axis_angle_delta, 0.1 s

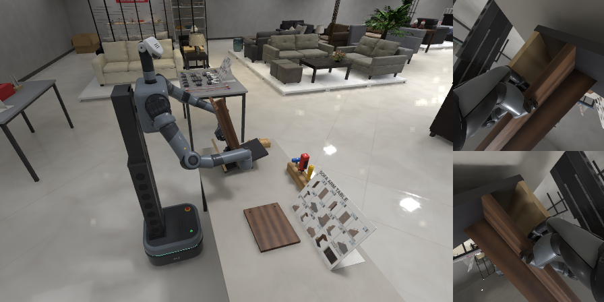R 493 -78 939, 27 95 16, -81 31 -50, 13, tips 22 34 123, 25 65 125, 6 62 124, -13 55 119. L 492 97 936, 21 -97 15, 83 26 49, 12, tips 22 -33 123, 25 -63 125, 6 -60 124, -13 -54 119. Base. Camera 127 -1332 1799, 21 80 -56, 96 -26 -1

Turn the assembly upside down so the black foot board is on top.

right position: 1.8 -0.4 1.4; rotation: 0.01 -0.98 -0.19 10.2; gripper: 0.0; thumb: -0.1 4.2 -2.4; index: -0.3 -3.2 -1.5; middle: 0.0 -1.4 -0.7; ring: 0.0 -0.4 -0.1
left position: 1.6 -0.3 1.5; rotation: -0.11 -0.99 0.09 9.9; gripper: 0.0; thumb: 0.0 -4.3 -2.5; index: -0.3 3.3 -1.6; middle: 0.0 1.2 -0.6; ring: 0.0 0.2 0.0
base: 0.0 0.0 0.0
